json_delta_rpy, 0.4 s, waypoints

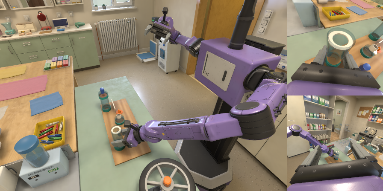R 409 -157 451, 62 78 -7, 75 -57 34, 94. L 702 73 65, 72 -48 -50, -55 -83 0, 52. Base. Camera 707 544 658, -24 -76 -60, -94 33 -4

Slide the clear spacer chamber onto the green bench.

{"right": {"position": {"x": -0.2, "y": 0.3, "z": 0.1}}, "left": {"position": {"x": 0.6, "y": -0.3, "z": -23.0}, "grip": 0.45}, "base": {"forward": 0.2, "left": 0.0, "turn_left": 0.0}}
